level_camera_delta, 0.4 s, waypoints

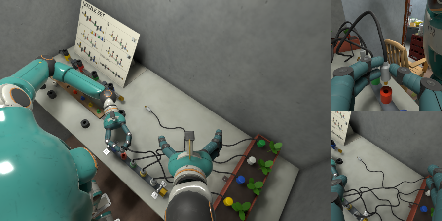R 96 459 210, 16 58 80, 97 -22 -3, 126, tips 0 -75 146, 12 74 147, -12 74 147. L -123 733 291, 34 12 -93, -94 4 -34, 9, tips 0 12 143, 12 -12 145, -12 -15 146. Base. Camera 850, 6 84 54, 100 -7 0

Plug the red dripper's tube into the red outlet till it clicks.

R500501500500500500500 L501504496498500499491t500475486i500519491m500522490 B500500500
